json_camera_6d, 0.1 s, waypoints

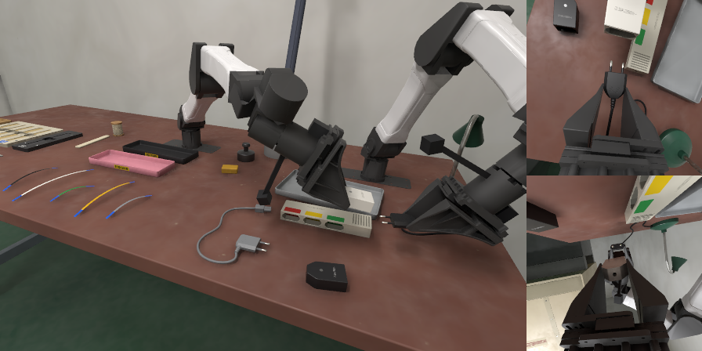R 136 39 499, 87 49 3, 20 -39 90, 39. L 255 75 495, -55 68 48, 23 -43 87, 34. Camera 1135, 4 -91 -42
{"right": {"position": [0.136, 0.039, 0.499], "rotation": [-0.453, 0.776, 0.439, 0.195, -0.394, 0.898], "gripper": 0.039}, "left": {"position": [0.255, 0.075, 0.495], "rotation": [-0.804, -0.589, -0.080, 0.230, -0.432, 0.872], "gripper": 0.034}}

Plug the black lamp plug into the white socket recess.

{"right": {"position": [0.138, 0.049, 0.506], "rotation": [-0.398, 0.802, 0.444, 0.196, -0.399, 0.896], "gripper": 0.030}, "left": {"position": [0.250, 0.066, 0.491], "rotation": [-0.804, -0.590, -0.079, 0.230, -0.431, 0.872], "gripper": 0.025}}
